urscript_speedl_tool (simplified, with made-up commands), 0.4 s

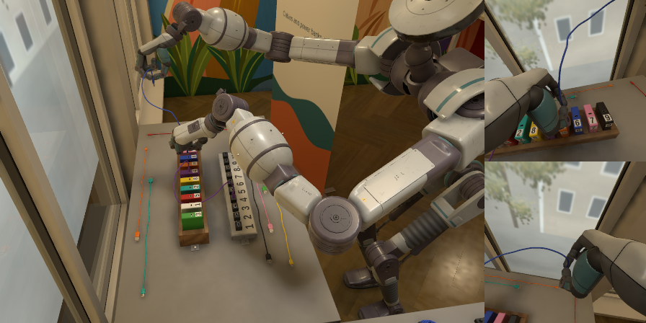R -320 585 1223, -6 93 -37, -100 -6 2, 0, tips 24 45 134, 28 67 136, 9 56 78. L -184 736 1002, -16 93 33, 95 6 31, 0, tips 23 -47 134, 28 -67 137, 9 -56 79. Base. Camera 880, 0 61 79, 100 0 0

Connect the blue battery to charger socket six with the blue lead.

right: speedl(in_tool([0.000, 0.000, 0.000, 0.00, 0.00, 0.00]), a=5)
right: rq_move(255)
right: set_thumb([0.000, 0.000, 0.000])
right: set_index([0.000, 0.000, 0.000])
right: set_middle([0.000, 0.000, 0.000])
left: speedl(in_tool([0.036, 0.009, 0.038, 0.01, 0.00, -0.02]), a=5)
left: rq_move(254)
left: set_thumb([0.000, 0.000, 0.000])
left: set_index([0.000, 0.000, 0.000])
left: set_middle([0.000, 0.000, 0.000])
set_base([0.000, 0.000, 0.000])
